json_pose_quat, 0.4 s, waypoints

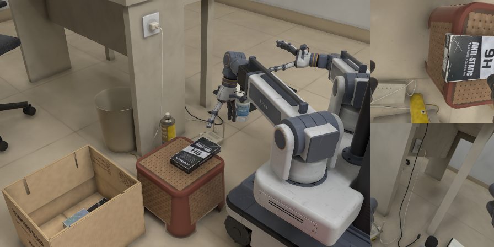R 527 -406 430, 93 38 -5, 36 -83 43, 126, tips 0 -75 146, 12 74 147, -12 74 147. L 477 21 313, -1 26 -97, -3 97 26, 126, tips 0 75 145, 12 -74 147, -12 -74 147. Camera -342 1031 1172, 59 -58 -56, -71 -70 -1
{"right": {"position": [0.527, -0.406, 0.430], "rotation": [0.021, 0.662, 0.294, 0.689], "gripper": 0.126, "thumb": [0.000, -0.075, 0.146], "index": [0.012, 0.074, 0.147], "middle": [-0.012, 0.074, 0.147]}, "left": {"position": [0.477, 0.021, 0.313], "rotation": [0.002, 0.017, -0.991, -0.130], "gripper": 0.126, "thumb": [0.000, 0.075, 0.145], "index": [0.012, -0.074, 0.147], "middle": [-0.012, -0.074, 0.147]}}

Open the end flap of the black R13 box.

{"left": {"position": [0.479, -0.004, 0.273]}}
